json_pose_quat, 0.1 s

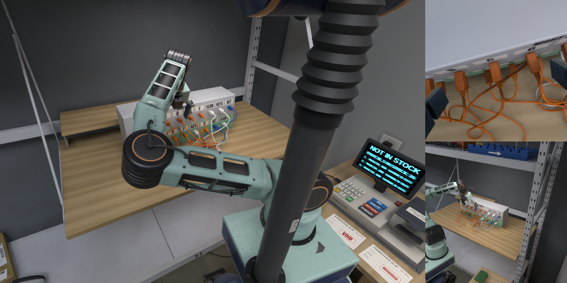R 519 234 142, 41 9 -91, 21 -98 0, 138. Camera -280 349 583, 78 -29 -56, -33 -94 4
{"arm": {"position": [0.519, 0.234, 0.142], "rotation": [0.024, -0.971, -0.103, -0.213], "gripper": 0.138}}

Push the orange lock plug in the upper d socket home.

{"arm": {"position": [0.518, 0.234, 0.143], "rotation": [0.024, -0.971, -0.103, -0.214]}}
